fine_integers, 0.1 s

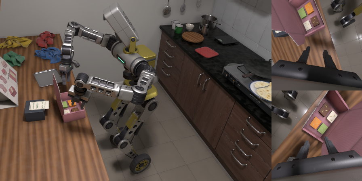R 458 -103 159, 15 17 -97, 70 68 23, 51. L 502 196 203, 5 -27 -96, -68 69 -23, 44. Base. Camera 875 1224 1141, -48 -64 -60, -84 54 8
45842,-10310,15860,11877,28082,3372,5109,50203,19570,20251,11370,-28422,4247,4426,0,0,0

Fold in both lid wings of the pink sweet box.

47862,-14093,18238,17827,26002,5214,4740,53188,18220,20060,14582,-25122,4552,4426,0,1,2
